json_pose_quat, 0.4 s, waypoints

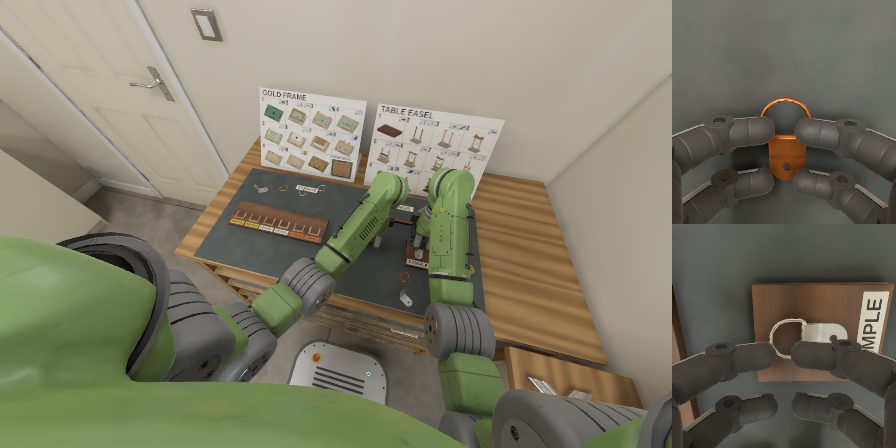R 515 -149 875, 0 0 -100, -100 -2 0, 8, tips 18 -12 130, 18 12 130, -18 12 131, -18 -12 130. L 512 0 834, 0 6 -100, 100 1 0, 11, tips 18 13 130, 18 -14 131, -18 -14 131, -18 14 131. Base. Camera 101 17 1506, 54 14 -83, 25 -97 0
{"right": {"position": [0.515, -0.149, 0.875], "rotation": [0.001, -0.713, 0.701, 0.001], "gripper": 0.008, "thumb": [0.018, -0.012, 0.130], "index": [0.018, 0.012, 0.130], "middle": [-0.018, 0.012, 0.131], "ring": [-0.018, -0.012, 0.130]}, "left": {"position": [0.512, 0.000, 0.834], "rotation": [0.021, -0.702, -0.712, -0.023], "gripper": 0.011, "thumb": [0.018, 0.013, 0.130], "index": [0.018, -0.014, 0.131], "middle": [-0.018, -0.014, 0.131], "ring": [-0.018, 0.014, 0.131]}, "base": [0.000, 0.000, 0.000]}

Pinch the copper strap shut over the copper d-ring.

{"right": {"position": [0.515, -0.148, 0.875], "index": [0.018, 0.011, 0.131]}, "left": {"position": [0.512, 0.027, 0.858], "rotation": [0.007, -0.702, -0.712, -0.005], "gripper": 0.036, "thumb": [0.018, 0.026, 0.131], "index": [0.018, -0.026, 0.130], "middle": [-0.018, -0.027, 0.131], "ring": [-0.018, 0.029, 0.132]}}
